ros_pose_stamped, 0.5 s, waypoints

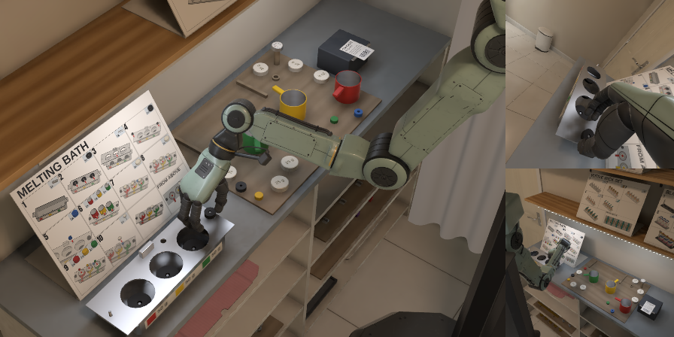R 634 -38 78, 0 -1 -100, 70 71 0, 50, tips 16 19 149, 31 88 150, 8 88 150, -14 48 80. Base. Camera 479 1081 1422, 3 -69 -72, -100 -4 0
pose: {position: {x: 0.6341, y: -0.0379, z: 0.0782}, orientation: {x: 0.378, y: 0.926, z: -0.002, w: 0.002}}
gripper: {position: 0.0499}
thumb: {thumb_x: 0.0162, thumb_y: 0.0190, thumb_z: 0.1488}
index: {index_x: 0.0306, index_y: 0.0879, index_z: 0.1495}
middle: {middle_x: 0.0081, middle_y: 0.0882, middle_z: 0.1499}
ring: {ring_x: -0.0136, ring_y: 0.0481, ring_z: 0.0798}
base: {forward: 0.0000, left: 0.0000, turn_left: 0.000}

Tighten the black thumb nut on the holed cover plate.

pose: {position: {x: 0.6280, y: -0.0502, z: 0.0778}, orientation: {x: 0.379, y: 0.925, z: -0.002, w: 0.000}}
gripper: {position: 0.0439}
thumb: {thumb_x: 0.0203, thumb_y: 0.0249, thumb_z: 0.1489}
index: {index_x: 0.0306, index_y: 0.0881, index_z: 0.1496}
middle: {middle_x: 0.0081, middle_y: 0.0888, middle_z: 0.1499}
ring: {ring_x: -0.0136, ring_y: 0.0481, ring_z: 0.0799}
base: {forward: -0.0001, left: 0.0000, turn_left: 0.001}
